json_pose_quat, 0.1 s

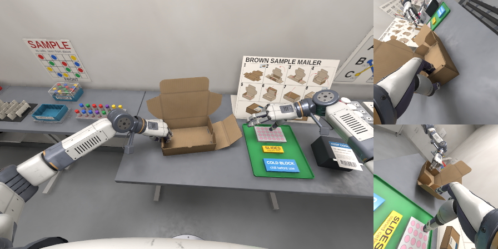R 566 -283 100, 15 35 -92, -7 94 34, 96, tips 15 -13 123, 23 102 125, 6 106 125, -10 40 67, -21 39 60. L 512 133 36, 21 -6 -98, -22 97 -11, 5, tips 14 -37 123, 23 -57 123, 6 -58 124, -10 -43 56, -22 -42 51. Base. Head 3 50. Camera 124 4 619, 64 4 -77, 6 -100 0
{"right": {"position": [0.566, -0.283, 0.100], "rotation": [0.080, -0.021, 0.981, 0.177], "gripper": 0.096, "thumb": [0.015, -0.013, 0.123], "index": [0.023, 0.102, 0.125], "middle": [0.006, 0.106, 0.125], "ring": [-0.010, 0.040, 0.067], "little": [-0.021, 0.039, 0.060]}, "left": {"position": [0.512, 0.133, 0.036], "rotation": [0.101, -0.113, 0.987, -0.042], "gripper": 0.005, "thumb": [0.014, -0.037, 0.123], "index": [0.023, -0.057, 0.123], "middle": [0.006, -0.058, 0.124], "ring": [-0.010, -0.043, 0.056], "little": [-0.022, -0.042, 0.051]}, "base": [0.000, 0.000, 0.000], "head": [0.061, 0.878]}

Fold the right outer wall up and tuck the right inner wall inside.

{"right": {"position": [0.568, -0.282, 0.099], "rotation": [0.079, -0.021, 0.981, 0.177], "thumb": [0.015, -0.012, 0.123], "index": [0.024, 0.106, 0.124]}, "left": {"position": [0.509, 0.133, 0.023], "rotation": [0.092, -0.114, 0.988, -0.044], "gripper": 0.008, "thumb": [0.014, -0.036, 0.122], "index": [0.023, -0.060, 0.123], "middle": [0.007, -0.060, 0.124], "little": [-0.021, -0.041, 0.052]}}
